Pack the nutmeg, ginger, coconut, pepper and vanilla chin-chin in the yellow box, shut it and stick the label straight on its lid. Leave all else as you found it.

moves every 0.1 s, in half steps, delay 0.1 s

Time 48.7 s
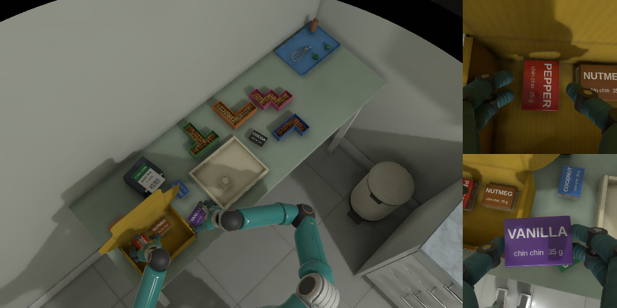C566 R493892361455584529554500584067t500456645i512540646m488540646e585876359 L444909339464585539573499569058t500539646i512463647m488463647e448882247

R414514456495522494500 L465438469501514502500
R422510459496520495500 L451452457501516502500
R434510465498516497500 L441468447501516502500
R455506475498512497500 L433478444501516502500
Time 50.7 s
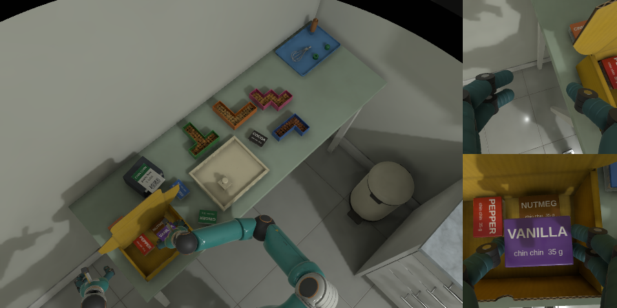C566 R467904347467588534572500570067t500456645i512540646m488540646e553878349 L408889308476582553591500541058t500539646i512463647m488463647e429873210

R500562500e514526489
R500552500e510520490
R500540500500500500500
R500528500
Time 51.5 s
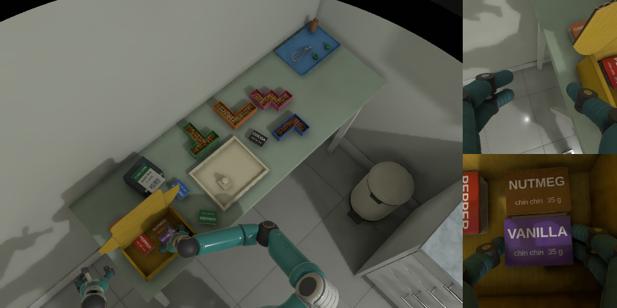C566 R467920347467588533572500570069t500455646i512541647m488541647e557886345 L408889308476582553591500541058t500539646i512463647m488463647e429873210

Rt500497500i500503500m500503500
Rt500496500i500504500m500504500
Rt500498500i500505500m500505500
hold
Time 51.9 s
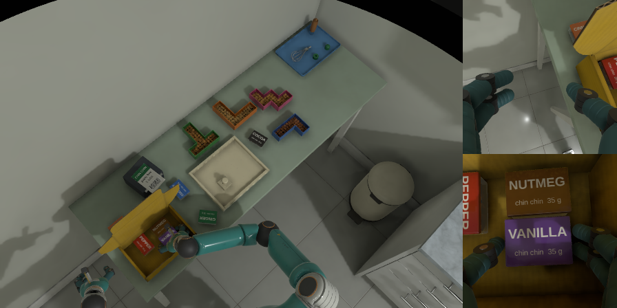C566 R467920347467588533572500570076t500451646i512544647m488544647e557886345 L408889308476582553591500541058t500539646i512463647m488463647e429873210

Rt500501500m500502500
hold
hold
R500490500
R500480500
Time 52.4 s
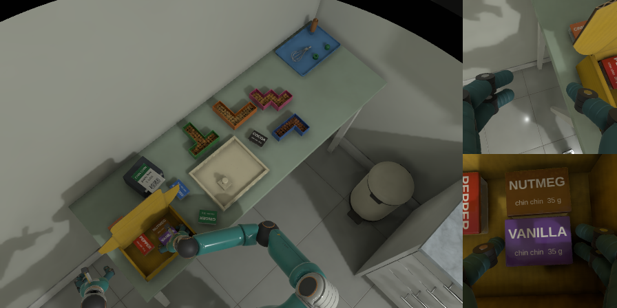C566 R467920347467588533572500570078t500452646i512547647m488547647e557886345 L408889308476582552591500541058t500539646i512463647m488463647e429873210

R500464500
R502452499500498500500t500501500
R506438498500490500500t500504500i500497500m500497500e495472519
R512428496500484500500t500502500i500498500m500498500e500466526
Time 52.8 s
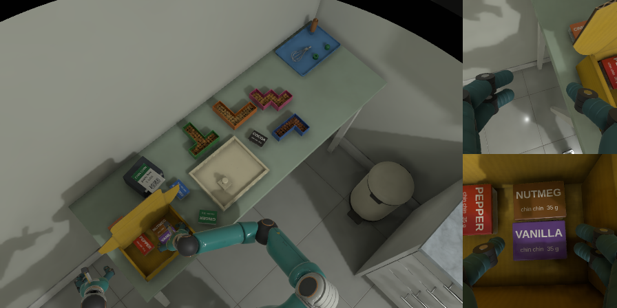C566 R468911347467588533570500571078t500452646i512547647m488547647e556883347 L408889308476582553591500541058t500539646i512463647m488463647e429873210

R521432501500478500500t500503500i500497500m500498500
R533446510500472500500t500499500i500499500
R549464523499468498500t500499500
R560482534499466498500t500499500i500501500
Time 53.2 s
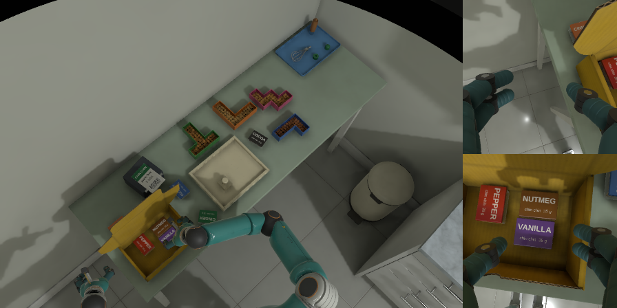C566 R474897348461588526556500583073t500454646i512544647m488545647e560877353 L408889308476582553591500541058t500539646i512463647m488463647e429873210

R569498545500466500500
R575508550502466499500
R578510553502466499500e609484519
R575512553500468500500e605480511
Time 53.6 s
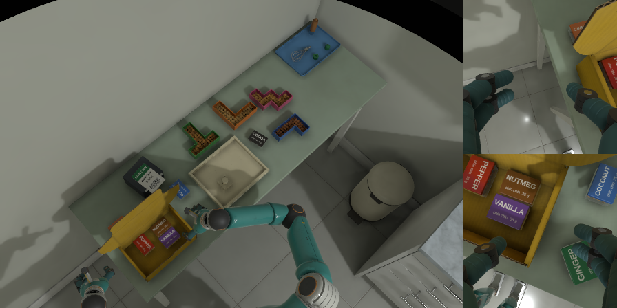C566 R489897358456589515532500595074t500454646i512545647m488545647e580875359 L408889308476582553591500541058t500539646i512463647m488463647e429873210

R566510548500472500500e591482505
R555510541500476500500
R541508529500482500500
R525504519500488500500
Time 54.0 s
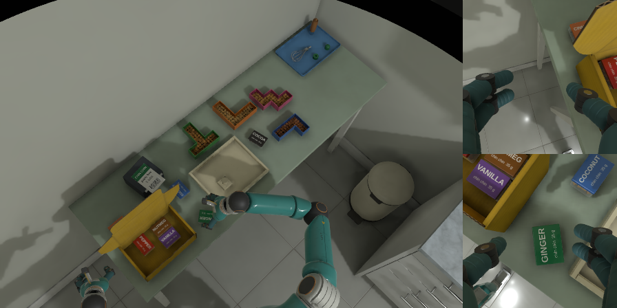C566 R503899368453588506513500599074t500454646i512545647m488545647e600871361 L408889308476582553591500541058t500539646i512463647m488463647e429873210

R513502510
hold
hold
hold
R498516501t500502500i500498500m500498500
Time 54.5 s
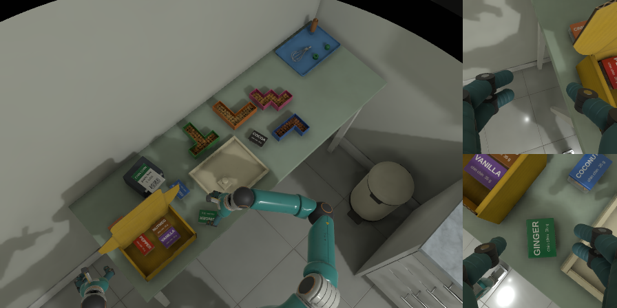C566 R505899369453588504509500600074t500454646i512545647m488545647e604870360 L408889308476582553591500541058t500539646i512463647m488463647e429873210

R497536502502498499500t500506500i500496500m500496500
R495558504t500502500i500499500m500499500
R495572507500498500500t500505500i500496500m500496500
R495572504t500499500i500501500m500501500
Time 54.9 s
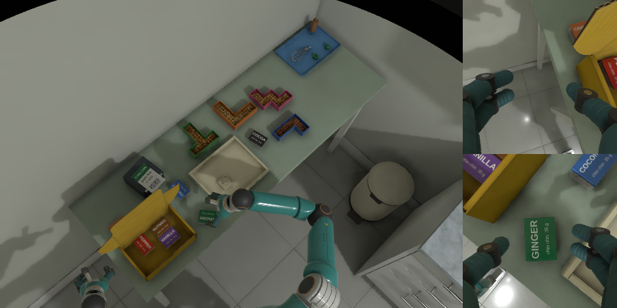C566 R504907370454589504508500600068t500457646i512543647m488542647e604873359 L408889308476582553591500541058t500539646i512463647m488463647e429873210

R498560501t500502500i500496500m500497500
R500542500t500503500i500497500
R500526500t500502500
R500512500t500503500i500498500m500497500
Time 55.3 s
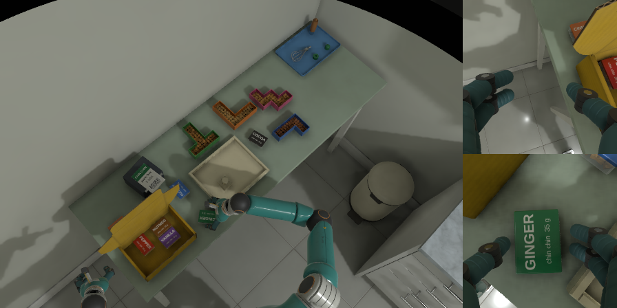C566 R504920370453588503507500600064t500459646i512540647m488540647e604879355 L408889308476582552591500541058t500539646i512463647m488463647e429873210

Rt500500499i500499500m500499500 L500500500
Rt500499500
Rt500504500i500496500m500496500
Ri500495500m500495500
Rt500505500i500495500m500495500
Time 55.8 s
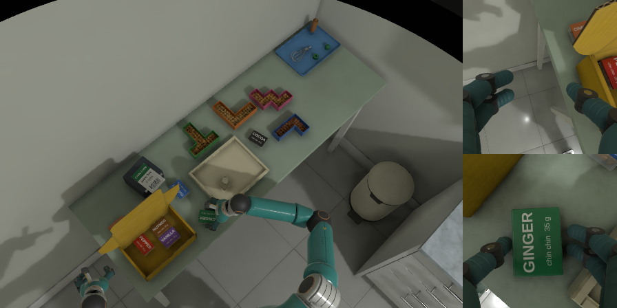C566 R504921370453588504507500600058t500462645i512537647m488537647e604880355 L408889308476582553591500541058t500539646i512463647m488463647e429873210

Rt500505500i500495500m500495500
Rt500505500i500495500m500495500
Rt500505500i500495500m500495500
Rt500502500i500499500m500498500
Rt500505499i500496499m500496499
Rt500509498i500494499m500494499
Rt500510498
Rt500510498i500492499m500492499
Rm500492498
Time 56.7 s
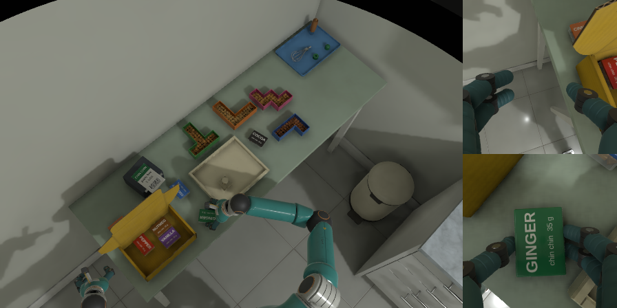C566 R504921370453588504508500600047t500467646i512532647m488532647e604880355 L408889308476582553591500541058t500539646i512463647m488463647e429873210

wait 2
R500492500
R500480500
R497464500500502500500
R493452501500504500500
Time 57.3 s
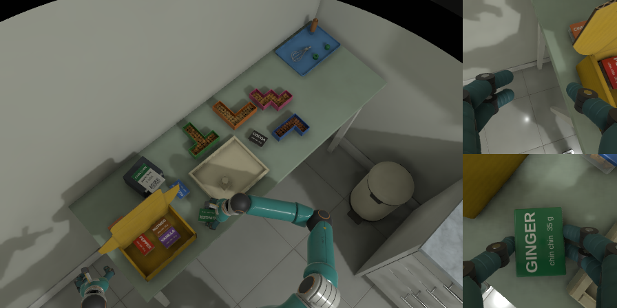C566 R504918370453588504508500600047t500467646i512532647m488532647e604879355 L408889308476582553591500541058t500539646i512463647m488463647e429873210

R483440498500510500500
R474436493500516500500
R461438490500522500500
R450442488500528500500
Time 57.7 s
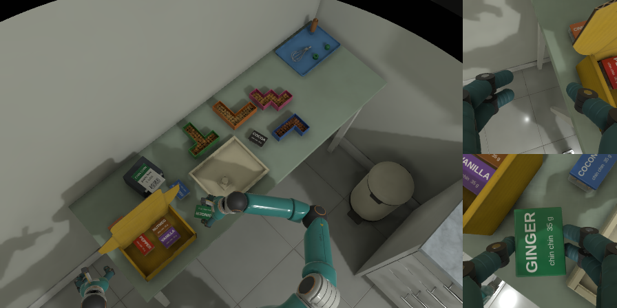C566 R499905370454588508517500599047t500467646i512532647m488532647e599875358 L408889308476582552591500541058t500539646i512463647m488463647e429873210

R440452481500532500500
R433464476500534500500
R429478472500534500500
R426488467500534500500e406496487
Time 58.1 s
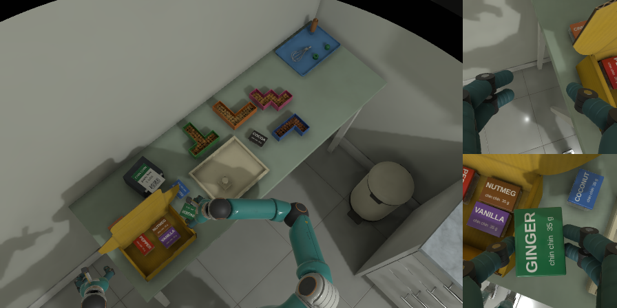C566 R486896366458588519541499591047t500467646i512532647m488532647e582874360 L408889308476582552591500541058t500539646i512463647m488463647e429873210

R423498464500534500500e404496479
R422502462498532501500e405498470
R429506464498530501500e414498468
R442504472501526502500
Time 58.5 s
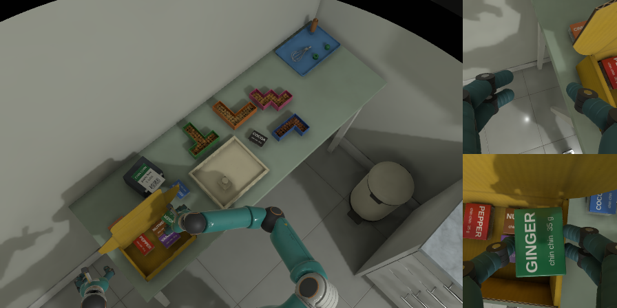C566 R469895358464589529562500578047t500467646i512532647m488532647e560873355 L408889308476582552591500541058t500539646i512463647m488463647e429873210

R458502479501518502500
R474500487500510500500
R489502493
hold
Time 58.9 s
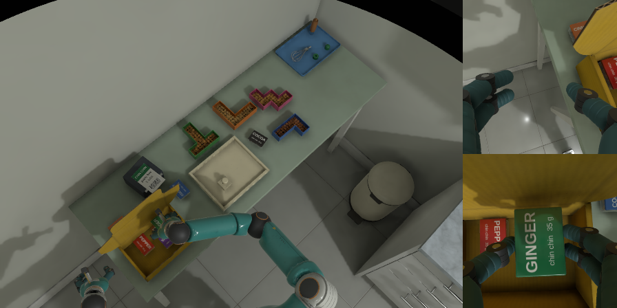C566 R461896354468588534571500570047t500467646i512532647m488532647e548872350 L408889308476582553591500541058t500539646i512463647m488463647e429873210

hold
R498514504
R495530507
R493548508501502502500
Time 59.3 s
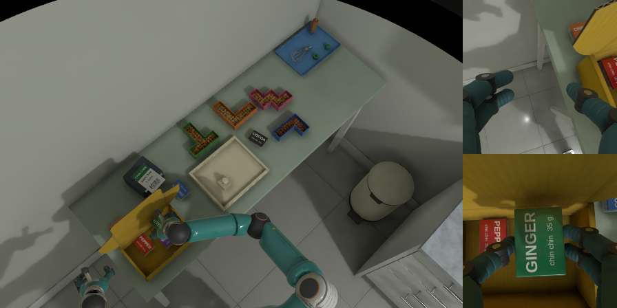C566 R461898354468588533571500570047t500467646i512532647m488532647e548873350 L408889308476582553591500541058t500539646i512463647m488463647e429873210

R493558508
R497558505
R498546501
R500532500e508508497
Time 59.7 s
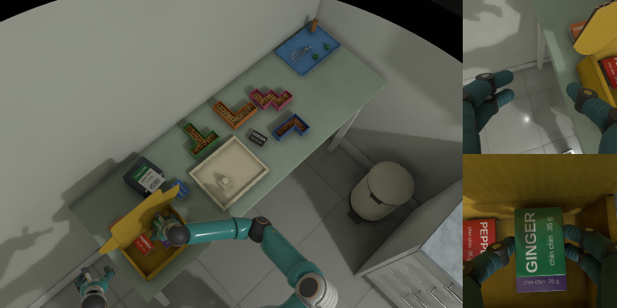C566 R459910356467588534572500569047t500467646i512532647m488532647e550878347 L408889308476582552591500541058t500539646i512463647m488463647e429873210

R500520500t500507499i500494499m500495500
R501510502t500502500i500498500m500498500
R500506500t500499500i500501500m500501500
Rt500498500i500502500m500502500
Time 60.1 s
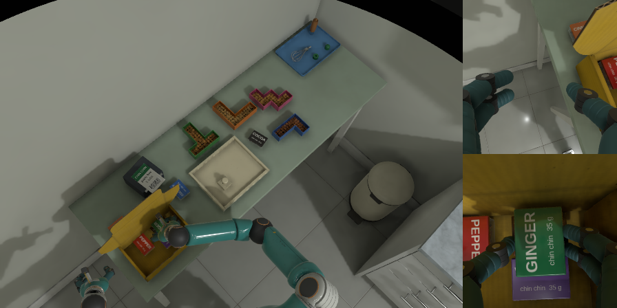C566 R460914356467588534572500569049t500466646i512532647m488532647e551879347 L408889308476582552591500541058t500539646i512463647m488463647e429873210

Rt500497500i500503500m500503500
Rt500496500i500504500m500504500
Rt500497500
hold
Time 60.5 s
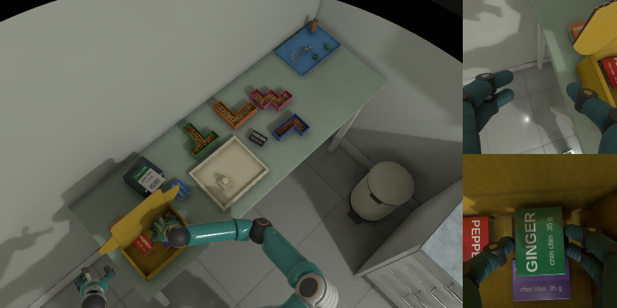C566 R459914356467588534572500569056t500463646i512535647m488536647e551879346 L408889308476582553591500541058t500539646i512463647m488463647e429873210

hold
hold
R502490499
R503478498
R507460502
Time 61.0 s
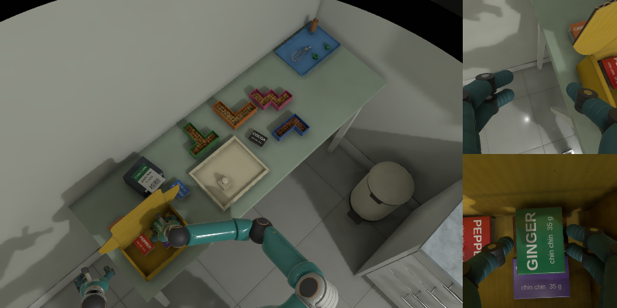C566 R459912356467588534572500569058t500462646i512537647m488537647e551879347 L408889308476582553591500541058t500539646i512463647m488463647e429873210

R512448506t500496500i500504500m500504500
R524440517t500492500i500508500m500508500
R536442530501500502500e526476530
R552458546e548484536
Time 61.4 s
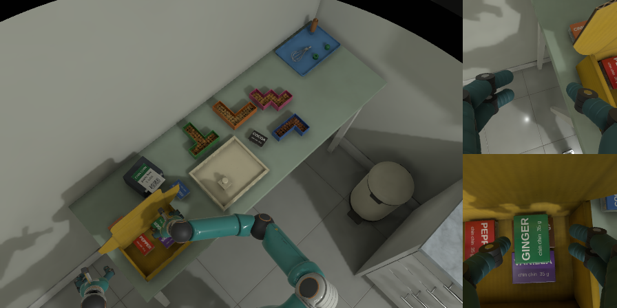C566 R463901358467588534572500569068t500457646i512542647m488542647e552876350 L408889308476582553591500541058t500539646i512463647m488463647e429873210

R563478557501500502500e564494533
R571498564501500502500e579502529
R575508566502500503500
R570514560
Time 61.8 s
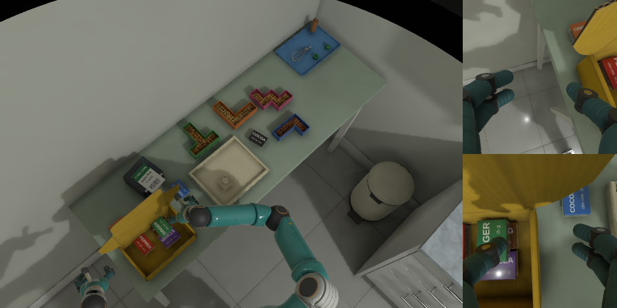C566 R478897371465587535572501570073t500454646i512544647m488544647e565874357 L408889308476582553591500541058t500539646i512463647m488463647e429873210

R558514551
R541510536503500500500
R526506523
R511502511
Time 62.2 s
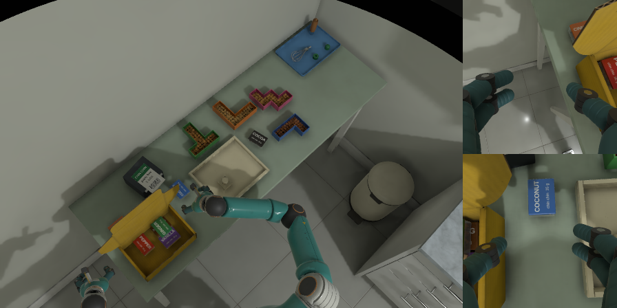C566 R489899381464586537572500570073t500454646i512544647m488544647e580875359 L408889308476582553591500541058t500539646i512463647m488463647e429873210

hold
hold
R495512509
R486526518t500504500i500498500m500497500
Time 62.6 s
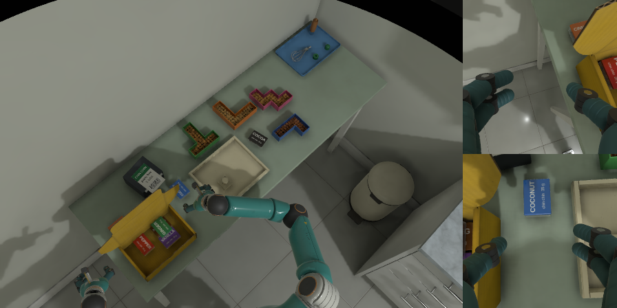C566 R490900382464586537572500570073t500454646i512544647m488544647e581875359 L408889308476582553591500541058t500539646i512463647m488463647e429873210

R478544530t500502500i500499500m500498500
R470556539t500503500i500498500m500498500e478508495
R467560542t500500499i500499500m500500499e472506494
R466554537m500500499
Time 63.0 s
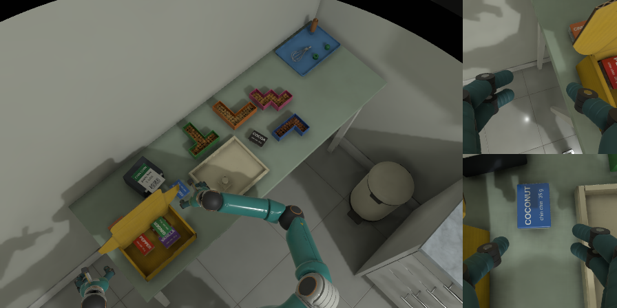C566 R484910389465586537572500569069t500457646i512543647m488543647e578877358 L408889308476582552591500541058t500539646i512463647m488463647e429873210

R468544528t500499500m500501500
R471538518t500503500i500496499m500497500
R479526512t500504500i500498499
R485516507t500503500i500497500
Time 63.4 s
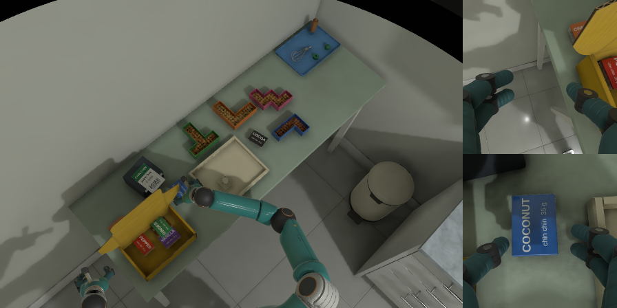C566 R477920395464586536572500570067t500458645i512541647m488542646e571878356 L408889308476582552591500541058t500539646i512463647m488463647e429873210

R494508502500502500500t500503500i500498500m500498500
R498502501t500506500i500495500m500495500
Rt500500501i500499500m500499500
Rt500503500i500496500m500496500
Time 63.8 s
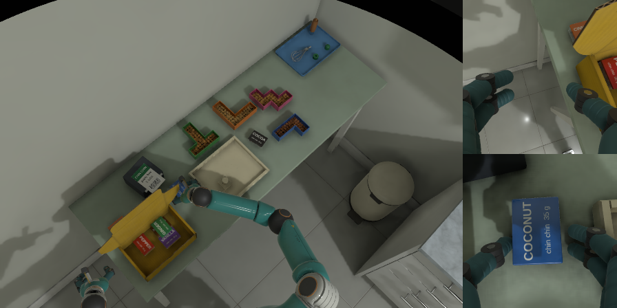C566 R476921396465586537572500569058t500463645i512538646m488538646e569879355 L408889308476582553591500541058t500539646i512463647m488463647e429873210

Rt500505500i500495500m500495500
Rt500505500
Rt500505500i500495500m500495500
Rt500505500i500495500m500495500
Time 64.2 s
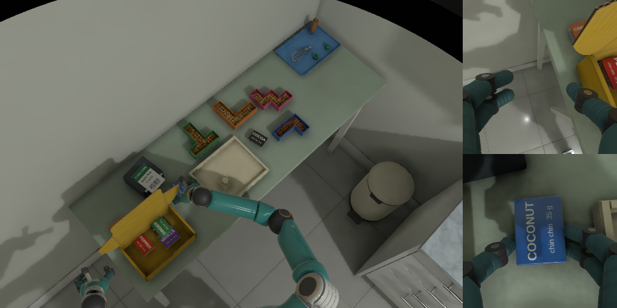C566 R476921396465586537572500569050t500466646i512533646m488534646e569879355 L408889308476582553591500541058t500539646i512463647m488463647e429873210

Rt500501500i500499500m500499500
Rt500505499i500498500m500498500
Rt500508498i500495499m500495499
Rt500510498i500493499m500494499
Rt500509498
Rt500509498i500492499m500493499
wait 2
R506494498
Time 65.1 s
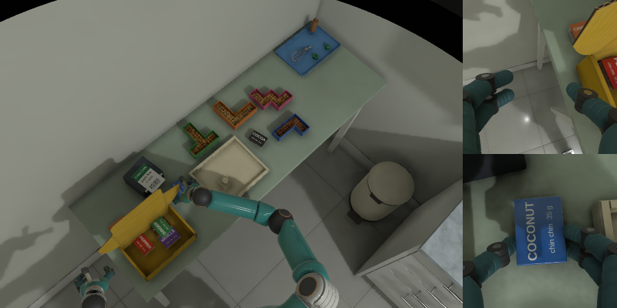C566 R476921396465586537572500569048t500468645i512532647m488533646e569879355 L408889308476582553591500541058t500539646i512463647m488463647e429873210

R512488496
R521476491
R529464485
R535452473
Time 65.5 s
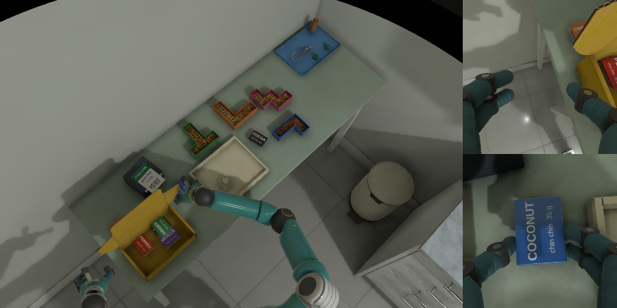C566 R479918395465586537572500569048t500468645i512532647m488533646e572879356 L408889308476582553591500541058t500539646i512463647m488463647e429873210

R536446459e538488513
R535444444
R531444432
R518450422500500500500
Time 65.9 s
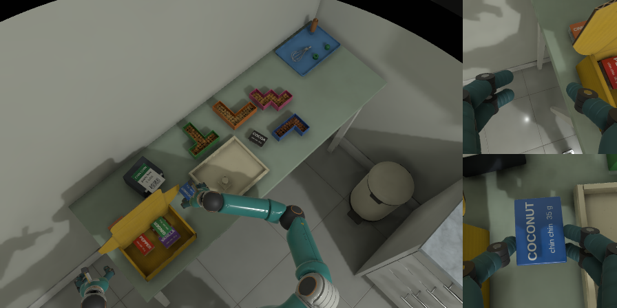C566 R487907386464586537572500569048t500468645i512532647m488533646e580877358 L408889308476582553591500541058t500539646i512463647m488463647e429873210

R504456418
R481464418
R459474423e438496493
R437484427e420492486
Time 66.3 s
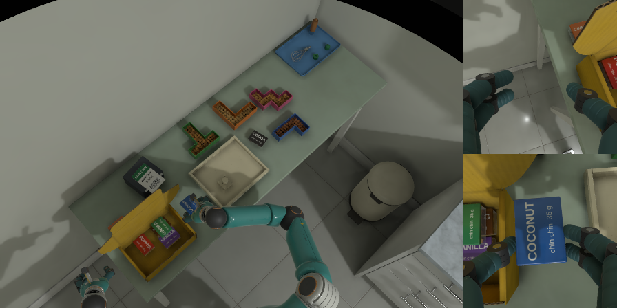C566 R488897369464586537572500569048t500468645i512532647m488533646e577877358 L408889308476582553591500541058t500539646i512463647m488463647e429873210

R422490434
R416494436500498500500
R414496436
R413498441e413484461
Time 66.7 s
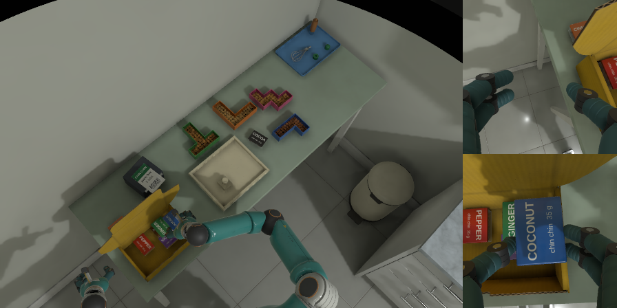C566 R472895353464586537572500569048t500468645i512532647m488533646e558876353 L408889308476582552591500541058t500539646i512463647m488463647e429873210

R412502447e418480460
R418506455e429482459
R429508464e442484462
R449504477
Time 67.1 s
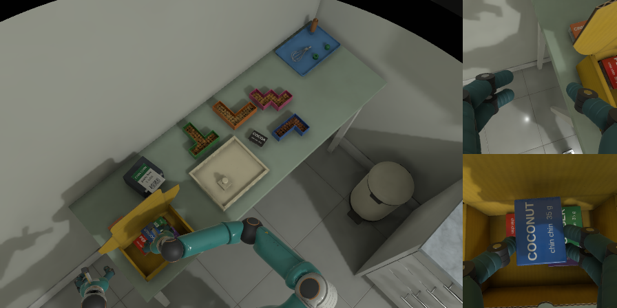C566 R453895341465586537572499569048t500468645i512532647m488533646e540872344 L408889308476582552591500541058t500539646i512463647m488463647e429873210

R469504486498498501500
R485502494
hold
hold
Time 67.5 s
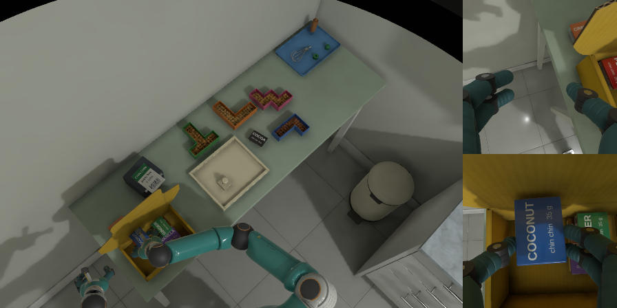C566 R445896338464586537571500570048t500468645i512532647m488533646e533870339 L408889308476582552591500541058t500539646i512463647m488463647e429873210

hold
R501514502
R501530502
R500548500
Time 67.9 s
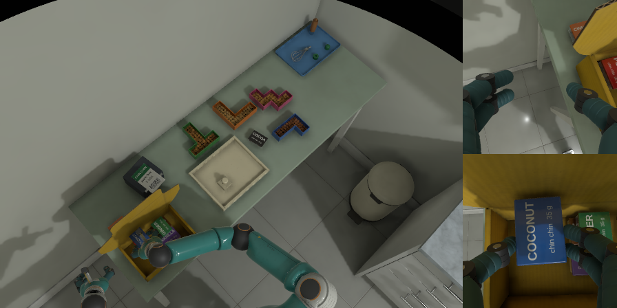C566 R445898338464586537571500570048t500468645i512532647m488533646e534871339 L408889308476582553591500541058t500539646i512463647m488463647e429873210

R499558498
R502558499
R502548499e509516495
R500532500
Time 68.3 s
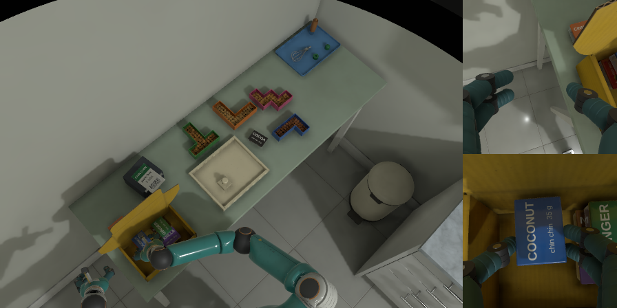C566 R445910338464586537571500570048t500468645i512532647m488533646e536877337 L408889308476582552591500541058t500539646i512463647m488463647e429873210

R500520500500502500500t500507499i500494499m500494499
R500512500t500502500i500498500m500498500
Rt500499500i500501500m500501500
Rt500498500i500502500m500502500
